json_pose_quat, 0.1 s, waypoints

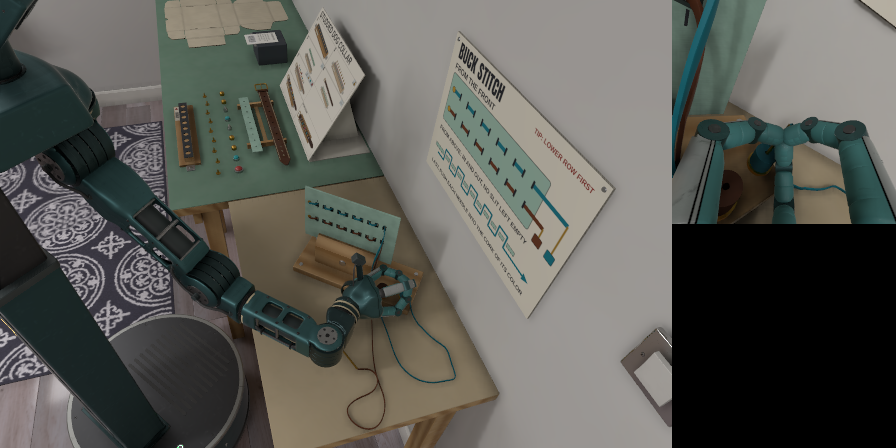R 391 -575 69, 86 -50 -7, -51 -86 0, 0, tips 0 -9 136, 6 3 136, -7 4 136. Base. Camera -194 -753 889, 56 37 -74, 59 -81 4
{"arm": {"position": [0.391, -0.575, 0.069], "rotation": [0.178, 0.705, -0.193, 0.659], "gripper": 0.000, "thumb": [0.000, -0.009, 0.136], "index": [0.006, 0.003, 0.136], "middle": [-0.007, 0.004, 0.136]}, "base": [0.000, 0.000, 0.000]}

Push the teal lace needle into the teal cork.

{"arm": {"position": [0.393, -0.576, 0.070], "rotation": [0.177, 0.706, -0.194, 0.657], "gripper": 0.003, "thumb": [0.000, -0.012, 0.136], "index": [0.009, 0.005, 0.136], "middle": [-0.009, 0.006, 0.136]}}
